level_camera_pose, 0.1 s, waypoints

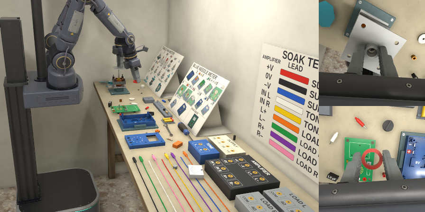R -105 453 1689, 24 96 13, 45 0 -89, 35. L -237 466 2065, 0 100 0, 63 0 -78, 23. Base. Camera 646, 1 34 94, 100 -3 0
R474613672524596513545500411035 L441616766500600500563500422023 B500500500

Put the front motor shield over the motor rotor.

R474613672524596512545500410001 L439621767500600500561500421000
